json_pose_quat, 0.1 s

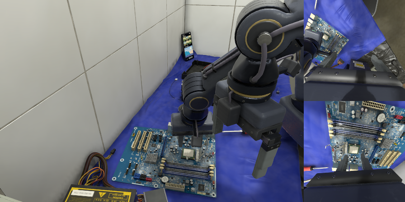R 461 -234 57, -7 -24 -97, 94 -33 1, 40. L 476 -34 231, 0 0 -100, 0 100 0, 110. Camera 716 195 546, -26 -79 -56, -93 35 -5
{"right": {"position": [0.461, -0.234, 0.057], "rotation": [0.077, 0.810, 0.573, -0.097], "gripper": 0.040}, "left": {"position": [0.476, -0.034, 0.231], "rotation": [0.001, 0.000, -1.000, 0.000], "gripper": 0.110}}

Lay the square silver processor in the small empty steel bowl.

{"right": {"position": [0.461, -0.234, 0.049], "rotation": [0.062, 0.863, 0.490, -0.102]}, "left": {"position": [0.476, -0.035, 0.231]}}
